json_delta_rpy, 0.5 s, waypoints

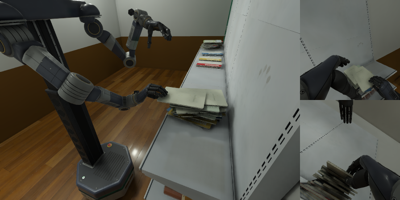R 582 55 100, 97 16 -21, 21 4 98, 8, tips 15 35 125, 21 59 126, 4 58 126, -13 60 121, -28 60 109. L 499 197 322, 27 -52 -81, -90 16 -40, 96, tips 15 12 123, 21 -106 124, 4 -106 125, -13 -107 122, -28 -104 102. Camera 772 -516 452, -36 76 -53, 92 39 -6

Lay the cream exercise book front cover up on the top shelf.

{"right": {"position": {"x": 0.3, "y": 0.2, "z": -0.1}, "grip": 0.00, "thumb": {"thumb_x": 1.9, "thumb_y": 27.0, "thumb_z": -9.1}, "index": {"index_x": -0.9, "index_y": -14.0, "index_z": -4.4}, "middle": {"middle_x": -0.1, "middle_y": -9.4, "middle_z": -2.9}, "ring": {"ring_x": 0.0, "ring_y": -11.7, "ring_z": 0.1}, "little": {"little_x": 0.1, "little_y": -8.8, "little_z": 0.1}}, "left": {"position": {"x": 0.1, "y": 0.1, "z": -0.1}, "rotation": {"roll": 0.0, "pitch": 0.1, "yaw": 0.0}}}
